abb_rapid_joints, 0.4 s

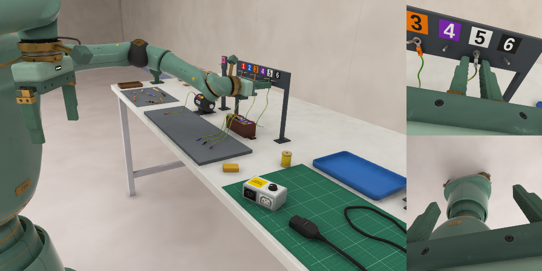R joints 129 41 -83 125 -103 121 -135, 386 -142 215, 0 0 -100, 0 -100 0, 110. L joints 111 32 -119 61 29 -69 -51, 826 406 176, 83 55 -7, 55 -84 0, 17. Torso joints 199. Base. Camera 719 -647 416, -10 92 -38, 99 10 0
T_ROB_R: MoveAbsJ [129.4,40.9,-83.4,124.5,-103.1,120.6,-134.7], vmax, fine, tool0;
T_ROB_R: g_MoveTo 110.0;
T_ROB_L: MoveAbsJ [110.8,31.6,-118.6,61.1,29.1,-69.5,-50.5], vmax, fine, tool0;
T_ROB_L: g_MoveTo 17.3;
Set_torso [199.1];
Set_base [0.0,0.0,0.0];

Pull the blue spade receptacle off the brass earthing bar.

T_ROB_R: MoveAbsJ [129.4,40.8,-83.4,124.6,-103.1,120.6,-134.6], vmax, fine, tool0;
T_ROB_L: MoveAbsJ [116.2,39.0,-117.7,79.3,44.8,-78.2,-55.0], vmax, fine, tool0;
T_ROB_L: g_MoveTo 12.4;
